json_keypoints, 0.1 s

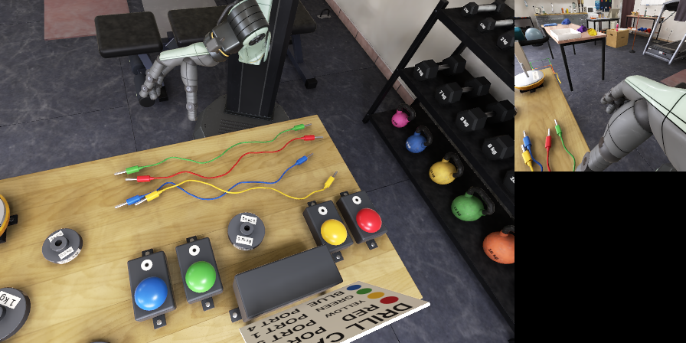R 550 -177 142, 53 -20 -82, -36 -93 -1, 112, tips 19 -13 148, 26 125 149, 5 111 149, -16 118 146. Base. Camera 1031 34 679, -52 4 -85, -12 99 12
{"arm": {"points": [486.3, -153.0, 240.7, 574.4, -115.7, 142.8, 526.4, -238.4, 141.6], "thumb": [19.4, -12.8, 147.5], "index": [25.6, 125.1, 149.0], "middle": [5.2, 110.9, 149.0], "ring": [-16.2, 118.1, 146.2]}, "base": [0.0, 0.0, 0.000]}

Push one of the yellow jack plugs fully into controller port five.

{"arm": {"points": [486.3, -153.0, 240.5, 569.0, -129.5, 142.4, 531.8, -224.6, 141.4], "thumb": [19.3, -12.8, 147.6], "index": [19.6, 125.1, 148.1], "middle": [7.3, 53.6, 100.4], "ring": [-13.8, 50.3, 97.4]}, "base": [-0.2, 0.0, 0.000]}
